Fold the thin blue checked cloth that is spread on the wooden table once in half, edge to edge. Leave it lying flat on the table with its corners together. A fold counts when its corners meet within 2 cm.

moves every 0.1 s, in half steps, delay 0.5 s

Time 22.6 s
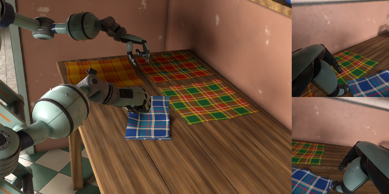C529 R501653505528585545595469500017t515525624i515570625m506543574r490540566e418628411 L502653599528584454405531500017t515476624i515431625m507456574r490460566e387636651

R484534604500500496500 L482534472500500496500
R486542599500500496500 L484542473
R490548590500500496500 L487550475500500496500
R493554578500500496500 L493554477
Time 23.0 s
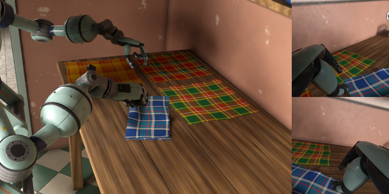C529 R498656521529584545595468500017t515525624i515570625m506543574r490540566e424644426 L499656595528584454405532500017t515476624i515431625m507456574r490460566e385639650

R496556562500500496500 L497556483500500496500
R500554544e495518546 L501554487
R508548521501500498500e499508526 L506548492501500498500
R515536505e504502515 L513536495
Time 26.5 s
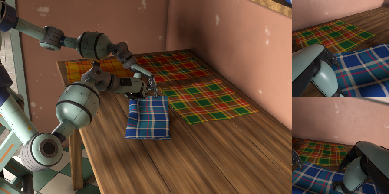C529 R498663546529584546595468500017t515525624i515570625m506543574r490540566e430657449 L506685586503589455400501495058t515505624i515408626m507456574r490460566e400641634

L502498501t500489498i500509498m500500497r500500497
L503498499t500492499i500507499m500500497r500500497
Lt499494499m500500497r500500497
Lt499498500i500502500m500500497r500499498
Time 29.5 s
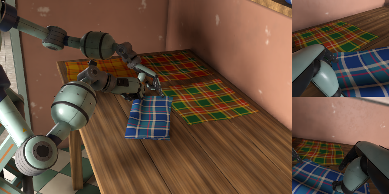C529 R496661541528585545595469500017t515525624i515570625m506543574r490540566e429656445 L510685587503589455400501495071t515513623i516397625m507456574r490460566e403639631

L496490498
L498482499
R494494495499500502500 L496468498499500497500
R489490491 L491456500500502491500e506486505
R482484487501500503500 L486442502499502487500e499484517
R476482485500500504500 L479432504500502485500
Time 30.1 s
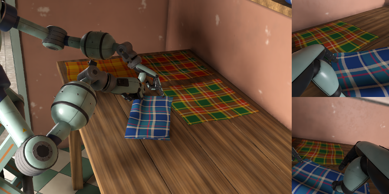C529 R496661541528585545595469500017t515525624i515570625m506543574r490540566e429656445 L511685587503589455400501495072t515512623i516395624m507456574r490460566e403639631

R475480482500500504500 L468430508501504483500
R474478480500500504500 L459430512502504481500
R474478480500500504500 L449436516501504478500
R475480482500500504500 L441442519500504480500
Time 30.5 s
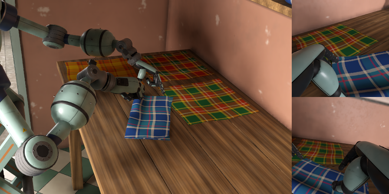C529 R496661540527585545595470500017t515525624i515570625m506543574r490540566e429655444 L511680587505589455400503496072t515512623i516395624m507456574r490460566e403638633

R480482486500500504500 L435452523499504482500
R483486488 L437460522500504485500
R490492493499500502500 L457480513500502489500
L483492503
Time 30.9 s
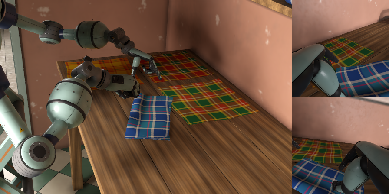C529 R490656536524586546596473500017t515525624i515570625m506543574r490540566e428653440 L505664590517588455402518498072t515512623i516395624m507456574r490460566e393637645

hold
hold
hold
hold
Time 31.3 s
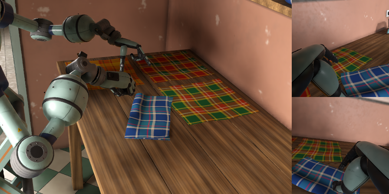C529 R487653534522586546597475500017t515525624i515570625m506543574r490540566e428651438 L494655594526585455404530500072t515512623i516395624m507456574r490460566e383637652

L506502492t500497501i500503501
L518510484t500493501i500506501
L529518476t500490501i500510501
L535522472501500498500t500489501i500510501
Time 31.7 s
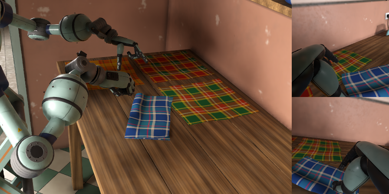C529 R487653533522586545597476500017t515525624i515570625m506543574r490540566e428651438 L493654595528585455405531500072t515512623i516395624m507456574r490460566e381638653

L533528471t499490500i499510500
L529536474499500497500t499490500i499510500
L525544478499500497500t500489500i500511500
L521548483t500493500i500505500
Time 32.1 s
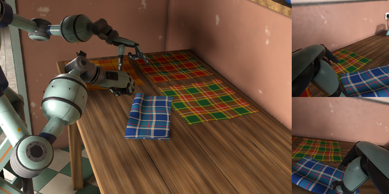C529 R487653533522586545597476500017t515525624i515570625m506543574r490540566e428651438 L495655594528585455405531500068t515510624i516398625m507456574r490460566e383638652

L512550488502500496500t501491500i501507500r500500499
L504550491t500501500i500501500r499500500
L498542495499498497500t500499500i500503500
L498530499t500499500i500503500
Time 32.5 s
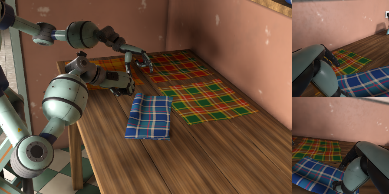C529 R487653533522586545597476500017t515525624i515570625m506543574r490540566e428651438 L503663587529584454405532501045t515495624i515413625m507456574r490460566e390642644

L496522498t501486498i501515498m500500498r500500498
L497516497t500500499i500501500m500500501r501500500
L497514497t500499500i500499500
L497512497t499505501i499492501
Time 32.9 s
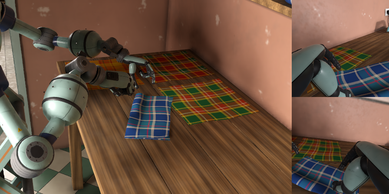C529 R487653533522586545597476500017t515525624i515570625m506543574r490540566e428651438 L506672585530584455406534501035t515487625i515419625m507456574r490460566e390645640

L496512498
L497512497e519490493
L497512497e520488494
L498508499e519492491
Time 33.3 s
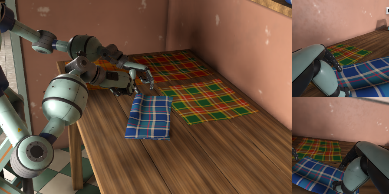C529 R487653533522586545597476500017t515525624i515570625m506543574r490540566e428651438 L506678585531583454406535500026t515483624i516426625m507456574r490460565e390648638

L498506499
L497504497
L495504496
hold
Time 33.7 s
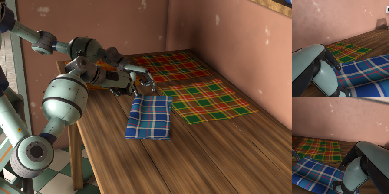C529 R487653533522586545597476500017t515525624i515570625m506543574r490540566e428651438 L506681585531583454406535500032t515486625i515421626m507456575r490460566e390647638

hold
hold
L502506496500500515500t498504500i500497500
L508508497499500530500t498508500i500494500
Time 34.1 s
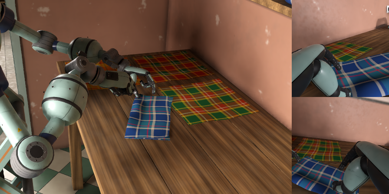C529 R487653533522586545597476500017t515525624i515570625m506543574r490540566e428651438 L507682585531583454406535500032t516486625i515421626m507456575r490460566e390648638

L512510497501500538500t497514500i500491500
L509510495501502536500t497518499i500489500
L504508495500502524500t497522498i500489500
L501504498501500512500t497523496i500489499
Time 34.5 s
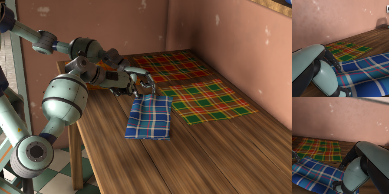C529 R486653533522586545597476500017t515525624i515570625m506543574r490540566e428651438 L507683585527584454405531500032t516485624i515420626m507456575r490460566e392646638

L498500499500500504500t497521494i500490499
L501500498t498518493i500490498
L503498497500500500500t499510495
L503496497t501497502
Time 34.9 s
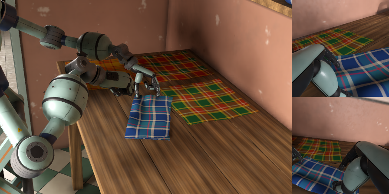C529 R487653533522586545597476500017t515525624i515570625m506543574r490540566e428651438 L509685585507589454400509501049t516497625i515410626m507456575r490460566e400640635

L501494498t502490505
L501496498500500500500t503489505
L501496498t501493503
L501496498501500503500
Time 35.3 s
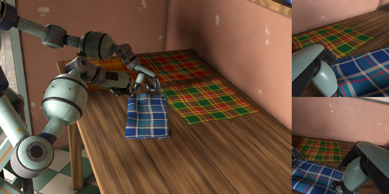C529 R487653533522586545597476500017t515525624i515570625m506543574r490540566e428651438 L511686585504589454400505501082t513523618i515396624m507456575r490460566e403638633

L503496499t499498501
L503496499
L501498498
L501496498
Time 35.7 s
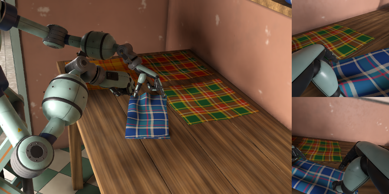C529 R487653533522586545597476500017t515525624i515570625m506543574r490540566e428651438 L512685585504589454400505501073t516514622i515395624m507456575r490460566e404638631

L501496498
L501498498499500502500
hold
hold
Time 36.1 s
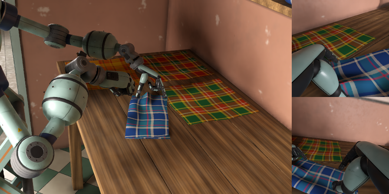C529 R487653533522586545597476500017t515525624i515570625m506543574r490540566e428651438 L513685585503589455400504501072t515513623i515395624m507456575r490460566e406637630

hold
hold
hold
hold
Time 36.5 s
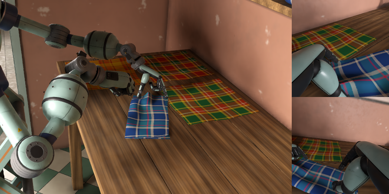C529 R487653533522586545597476500017t515525624i515570625m506543574r490540566e428651438 L514685585502589454400503501072t515512623i515395624m507456575r490460566e407636629

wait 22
Lt499499500
hold
hold
hold
Lt500499499
Lt500500499
Lt500502499
Lt500501500
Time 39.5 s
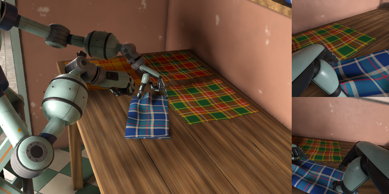C529 R487653533522586545597476500017t515525624i515570625m506543574r490540566e428651438 L514686585502589454400503501072t515512623i515395624m507456575r490460566e407636629

Lt500500501
hold
hold
hold
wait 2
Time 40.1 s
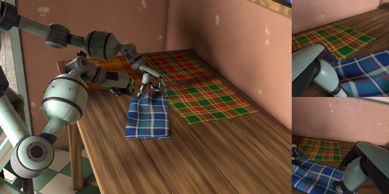C529 R487653533522586545597476500017t515525624i515570625m506543574r490540566e428651438 L514686585502589454400503501073t515513622i515395624m507456575r490460566e407636629

hold
Lt500499500
hold
hold
Lt500499500
hold
hold
Lt500500501
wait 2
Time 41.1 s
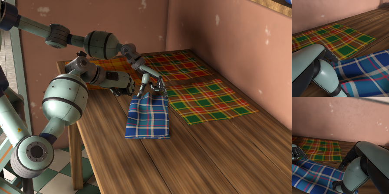C529 R487653533522586545597476500017t515525624i515570625m506543574r490540566e428651438 L514686585502589454400503501072t515512622i515395624m507456575r490460566e407636629

hold
hold
hold
hold
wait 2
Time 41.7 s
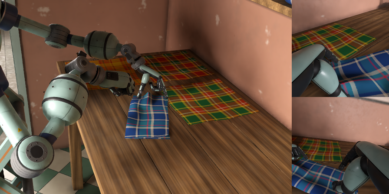C529 R487653533522586545597476500017t515525624i515570625m506543574r490540566e428651438 L514686585502589454400503501072t515512623i515395624m507456575r490460566e407636629

hold
Lt499499500
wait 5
Lt500499499
R503500503 L494496499501498498500t500500499
R518506523501498498500e519504531 L494494499501496494500t499502498
R535514544503496499500e528510550 L493494501500496491500t500501501
R551520562503494499500e532514569 L494492504501494487500t500500501
R559526573503494497500e535516579 L492492503502492486500
R561528578505494498500e533512583 L490492502501490483500
R560532577505492498500e529508581 L488494501500492485500
R560532575506492496500e526502578 L489492500502492486500
